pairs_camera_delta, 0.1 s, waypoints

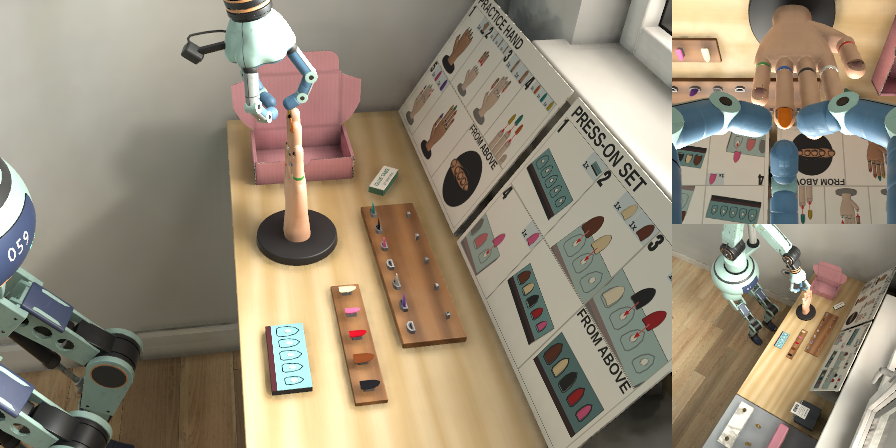R -83 -162 992, 18 75 64, 35 -66 67, 18, tips 0 -17 133, 15 9 133, -15 9 133. Camera 747, 2 -78 -62

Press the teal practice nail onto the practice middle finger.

position x=+0 y=+1 z=+1 rotation rx=+0.0 ry=-0.1 rz=+0.1 grip=+1 thumb thumb_x=+0 thumb_y=+0 thumb_z=+0 index index_x=+0 index_y=+0 index_z=+0 middle middle_x=+0 middle_y=+0 middle_z=+0
